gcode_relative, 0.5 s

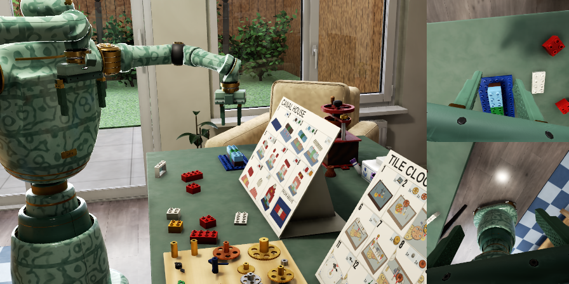R 450 -119 300, 0 0 -100, 0 -100 0, 110. L 438 524 121, -1 1 -100, 86 52 0, 48. Base. Camera 1572 -874 560, -63 72 -27, 76 65 -4

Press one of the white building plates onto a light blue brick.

M100 (base) 48.6 -21.3 2.8
